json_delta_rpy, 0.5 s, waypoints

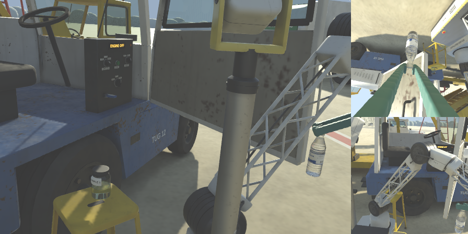R -70 -689 155, 84 20 -50, -23 97 0, 27. Camera -280 717 543, 55 -78 -28, -80 -59 6

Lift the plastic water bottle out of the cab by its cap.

{"arm": {"position": {"x": 141.0, "y": -27.7, "z": -17.0}, "rotation": {"roll": -0.3, "pitch": 0.1, "yaw": -1.2}, "grip": 0.00}}
